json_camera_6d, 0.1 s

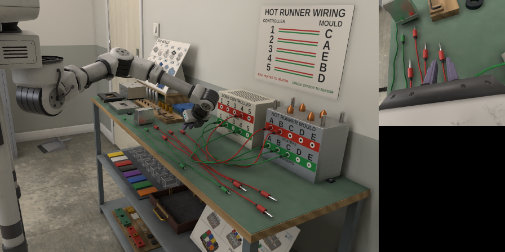R -8 2 1418, -37 45 81, 88 -12 47, 21. Base. Camera 505, 3 -95 -32
{"arm": {"position": [-0.008, 0.002, 1.418], "rotation": [-0.309, -0.885, 0.348, 0.876, -0.122, 0.467], "gripper": 0.021}, "base": [0.000, 0.000, 0.000]}

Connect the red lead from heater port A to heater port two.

{"arm": {"position": [-0.018, 0.011, 1.438], "rotation": [-0.303, -0.886, 0.351, 0.880, -0.119, 0.459], "gripper": 0.021}, "base": [0.000, 0.000, 0.000]}
